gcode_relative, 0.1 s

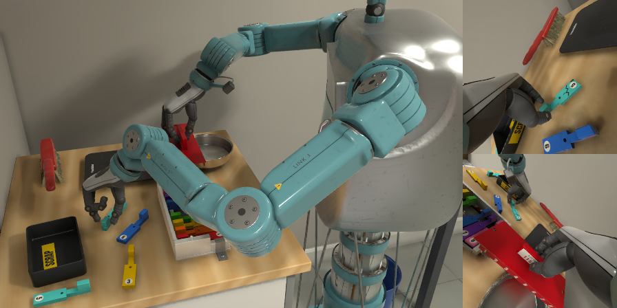R 484 -38 105, 0 0 -100, 91 41 0, 8, tips 16 34 125, 24 57 125, 6 57 126. L 600 215 28, 3 11 -99, -100 8 -2, 11, tips 15 -28 124, 15 -66 125, 7 -43 69. Base. Camera 233 975 641, 10 -86 -49, -99 -12 0

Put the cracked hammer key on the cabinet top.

T1 G91 G1 X0.0 Y0.0 Z0.0 A0.0 B0.0 C0.0 S0.0
T2 G91 G1 X0.0 Y0.0 Z0.0 A0.0 B0.0 C0.0 S12.3
